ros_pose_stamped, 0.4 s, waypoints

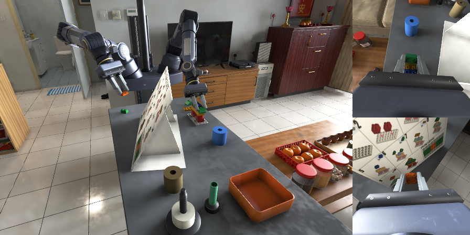R 623 -287 201, 45 32 -84, 59 -81 1, 31. L 705 55 83, 75 -8 -65, -10 -99 0, 31. Base. Camera 1443 -394 483, -81 35 -47, 40 91 -2
right_pose: {position: {x: 0.6228, y: -0.2873, z: 0.2010}, orientation: {x: -0.910, y: -0.298, z: -0.274, w: 0.086}}
right_gripper: {position: 0.0306}
left_pose: {position: {x: 0.7048, y: 0.0546, z: 0.0835}, orientation: {x: 0.908, y: -0.046, z: 0.417, w: 0.021}}
left_gripper: {position: 0.0306}
base: {forward: 0.0000, left: 0.0000, turn_left: 0.000}

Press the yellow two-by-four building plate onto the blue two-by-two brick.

right_pose: {position: {x: 0.6221, y: -0.2873, z: 0.2017}, orientation: {x: -0.910, y: -0.300, z: -0.274, w: 0.087}}
right_gripper: {position: 0.0004}
left_pose: {position: {x: 0.7047, y: 0.0549, z: 0.0846}, orientation: {x: 0.908, y: -0.047, z: 0.416, w: 0.021}}
left_gripper: {position: 0.0557}
base: {forward: 0.0000, left: 0.0007, turn_left: 0.000}
